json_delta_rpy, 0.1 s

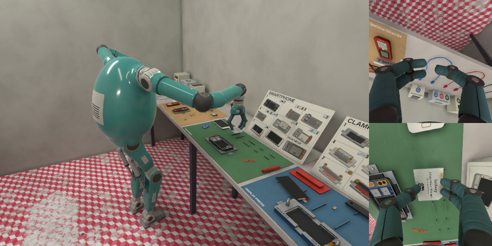R 410 -536 63, 2 0 -100, 92 -40 2, 38, tips 0 -28 145, 12 27 147, -12 27 147. L 388 383 116, 37 -9 -92, -5 99 -12, 14, tips 0 16 129, 12 -15 131, -12 -15 131. Base. Camera -566 -1218 626, 58 70 -42, 76 -65 -2

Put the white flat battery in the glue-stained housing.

{"right": {"position": {"x": -11.8, "y": -2.1, "z": 5.3}, "rotation": {"roll": -0.1, "pitch": -1.7, "yaw": 0.5}, "grip": 0.19}}
